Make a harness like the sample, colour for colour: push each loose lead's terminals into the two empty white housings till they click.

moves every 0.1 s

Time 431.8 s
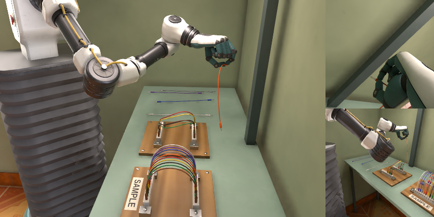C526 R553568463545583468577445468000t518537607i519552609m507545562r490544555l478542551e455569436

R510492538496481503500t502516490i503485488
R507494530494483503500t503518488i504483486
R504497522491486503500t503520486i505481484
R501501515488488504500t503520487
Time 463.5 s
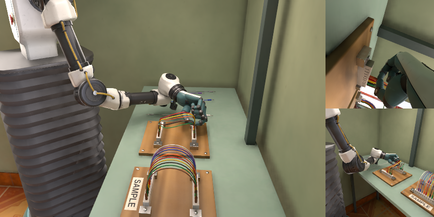C526 R527619454492536407600499491000t517541606i519551608m507544567r490540559l479540554e436593467

R497510500m500500497l500501498
Rm500500497r500501498l500501498
Rm500501498r500501498l500501498
Rm500501498
Rr499501499l500501499
Rr499501499
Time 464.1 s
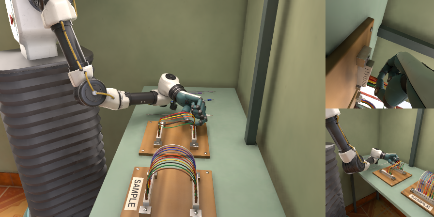C526 R527619454492536407600499491000t517541606i519551608m507545563r490543556l478542551e436593467

hold
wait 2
R498505501t504521484i505480483m500500501
R499500501t502511492i502490491m500498503r500499502l500500502
R499497502t501497499i500505498m499500506r500498506l501498504
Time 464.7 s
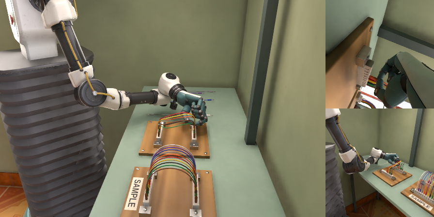C526 R527619454491536407600500491000t517541606i520551608m507544565r490542557l478542552e436594467

R499494503t500489502i498512500m499500506r501497507l501498505
R500490510t500488502i497513500m500500506r500499507
R501487517t500491501i498508501m500500503
R501486523501500501500t500498499m500500502r500500502l500500502
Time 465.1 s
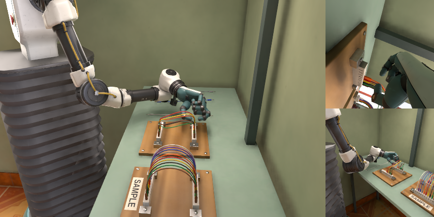C526 R527616458491536407600500491009t517529607i518564607m506544571r490540565l479540557e437594470

R501487525504500503500m500500502r500500502
R501492525507500506500i500499500m500500502r500500501l500500502
R500499524510500509500m500500502
R499506523512499511500m500500502
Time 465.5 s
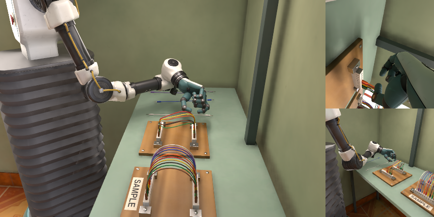C526 R528614468487545412599511491008t517530606i518564608m506544573r490540566l478540559e439594478

R498509523514498512500l501500501
R497510525515497512500
R497510526515496512500
R497509528514494512500l500499500
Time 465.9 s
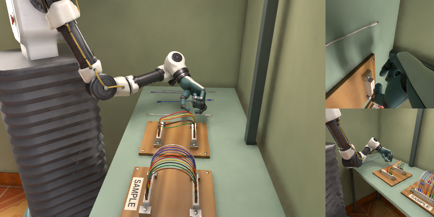C526 R527620479482559422596529500008t517530606i518564608m506543574r490540566l479540559e442593483

R496507529514494512500
R496505531515493511500
R496504532515492511500
R496503533514491511500
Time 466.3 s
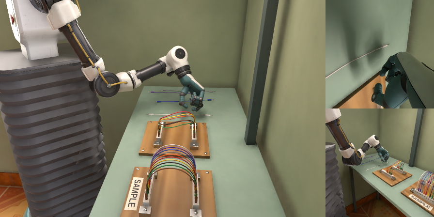C526 R526623492480571433589543518008t517530606i518563608m506543574r490540566l479539559e444592487

R495501534514491510500
R495499534514490510500
R494498535514489509500
R494498535513489509500
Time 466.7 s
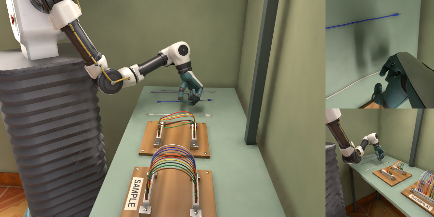C526 R524624507478580444578549539008t517530606i518563608m506543574r490540566l479539559e446591492

R493498535513489509500
R493499534513488508500
R493501535514488508500
R492502536514488508500
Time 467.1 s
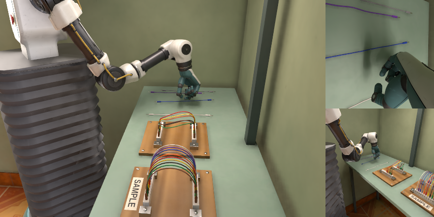C526 R521625521477586456564548560008t517530606i518563608m506543574r490540566l479539559e448589496

R492501535514488507500
R491500535514487507500
R490499535514487507500
R490497536514488506500
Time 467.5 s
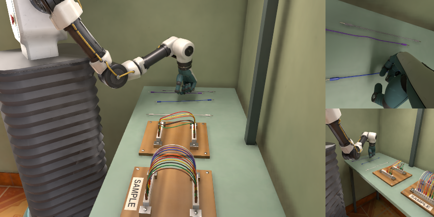C526 R518625536474591468546540579008t517530606i518563608m506543574r490540566l479539559e450588500

R489496536514488506500
R488493536515488505500
R488491535515488505500
R487490535515488505500
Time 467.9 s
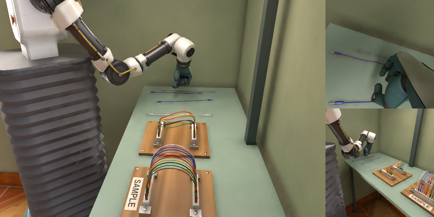C526 R513623552472594483529526592008t517530606i518563608m506543574r490540566l479539559e452586504

R487488535515489505500
R486489533515489504500
R487490530514490503500
R489498525512492503500
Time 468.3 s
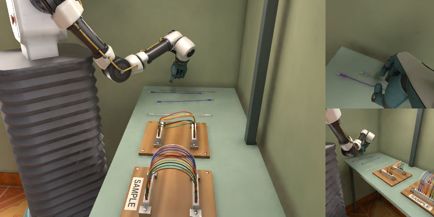C526 R508620565468595497513507599008t517530606i518563608m506543574r490540566l479539559e453584508

R491505519509494503500
R494512512506496502500
R496513506503498500500
R498508502
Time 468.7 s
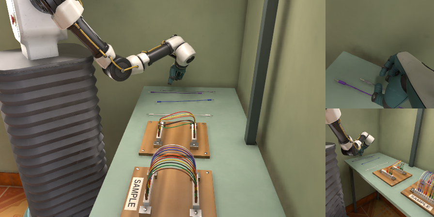C526 R506625570466594502508501600008t517530606i518563608m506543574r490540566l479539559e453583509

R498502501501500500500
hold
hold
R494506501
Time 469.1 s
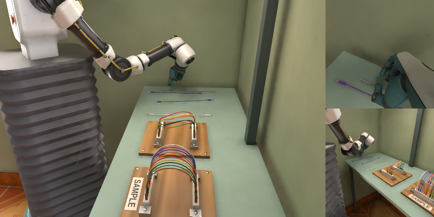C526 R506625570466594503508500600008t517530606i518563608m506543574r490540566l479539559e453584509

R489513503
R485518504499501500500
R486518504
R489516503
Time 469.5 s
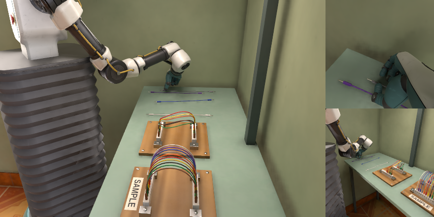C526 R501633572466594502509501600008t517530606i518563608m506543574r490540566l479539559e449586509

R493513501
R497508500
R499505500
hold
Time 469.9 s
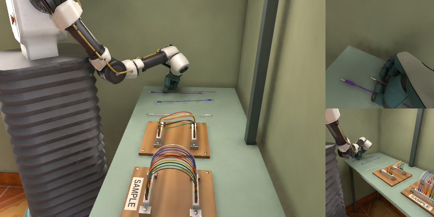C526 R500636572466594503509500600008t518530606i518563607m506543574r490540566l479539559e448586510

hold
Rt500505501i501496501
hold
Ri500496500
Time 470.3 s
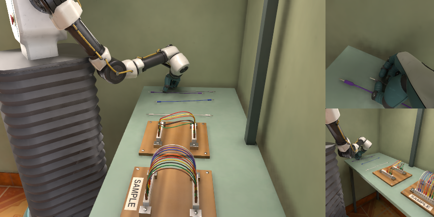C526 R501636572466594503509500600003t519534606i519560608m506544574r490540566l479539559e448586510

R498502499500500500500t499502500i500495500
Ri500495500
R498502500t499502500
Rt499497501i500496501
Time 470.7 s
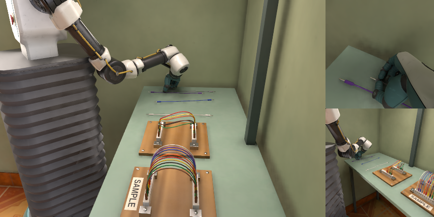C526 R500636572466594503509500600000t518536606i519555607m506544574r490540566l479539559e448586510

Ri500496501
Rt499499500i500500501
Rt500509496i501493495m500500498r500500499l500501499
Rt502519490i504486489m500500497r500500497l501500498
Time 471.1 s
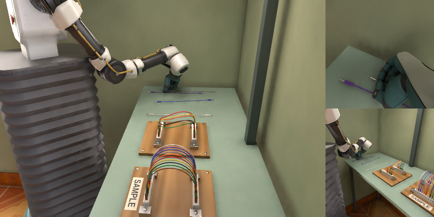C526 R500636572466594503509500600000t518536605i519552606m506544573r490540565l478539559e448586510

Rt503522486i505482486m500500497l501500497
Rt503522486m500500497r500500497l501501497
R498498499i505480485m500500497r500500497l501500497
R498494499m500500497r500500497l500500498
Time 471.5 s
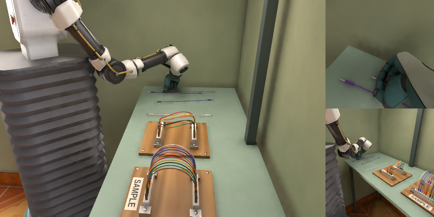C526 R500636572466594503509500600000t518538605i519553607m507544569r490540561l479539555e447586509

R499490499t503522485i505480484m500500497r500500497l500500498
R499487500t502518487i504483486m500500497r500501497l500500498
R499490500t501514491i503486490m500500497l500501498
Rt500510494i502490493m500500497r500501497l500501498
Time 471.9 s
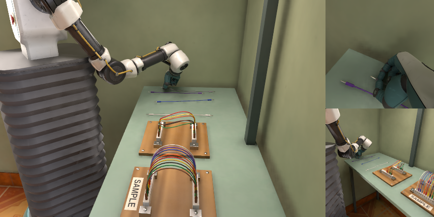C526 R500632572466594503509500600000t518538606i519552608m507544565r490541558l479540553e447587509

Rm500500497l500501498
Rt501509494r500501498
R499498500
Rm500501499r499502499l500501500
hold
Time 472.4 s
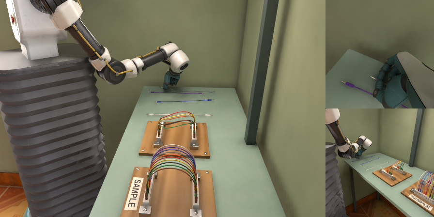C526 R500632572466594503509500600000t518537605i520552608m507544563r490542556l478541551e447587509

R499497500
R502487501500500498500
R506474501501500496500
R511461501502501493500
